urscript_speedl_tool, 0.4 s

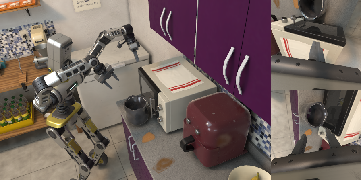R -213 800 1194, 43 88 19, 66 -45 60, 55. L -64 769 1401, 23 94 -24, -21 29 93, 0. Camera 1163, -6 59 81, 99 10 0

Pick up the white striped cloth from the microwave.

speedl(in_tool([-0.167, 0.088, 0.139, -0.55, -0.31, 0.51]), a=5) # right
rq_move(126) # right
speedl(in_tool([-0.134, -0.076, 0.122, 0.25, -0.31, -0.85]), a=5) # left
rq_move(255) # left
